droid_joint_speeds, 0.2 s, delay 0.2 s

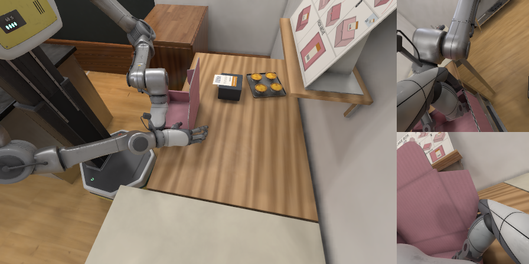R joints 21 24 -51 79 -6 -7 108, 642 -6 882, 14 86 -49, 99 -12 7, 100, tips 10 -3 134, 25 113 135, 7 113 135, -12 113 131. L joints 33 20 -60 98 42 -62 -16, 516 -48 845, 6 9 -99, -13 99 8, 5, tips 16 -36 133, 25 -57 135, 6 -57 135, -11 -58 131. Torso joints 873. Base. Camera 812 -436 1478, -18 55 -81, 96 27 -3

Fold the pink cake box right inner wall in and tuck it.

[0.59, 0.69, -0.70, 0.44, 0.47, -0.57, 0.30, 0.00, -0.001, -0.018, -0.001, 0.000, 0.000, 0.000, 0.000, 0.000, 0.000, 0.000, 0.000, 0.000, 0.14, -0.09, -0.01, -0.21, 0.14, 0.04, -0.13, 1.00, 0.000, 0.000, 0.000, 0.000, 0.000, 0.000, 0.000, 0.000, 0.000, 0.000, 0.000, 0.000, 0.003, 0.000, 0.000, 0.00]
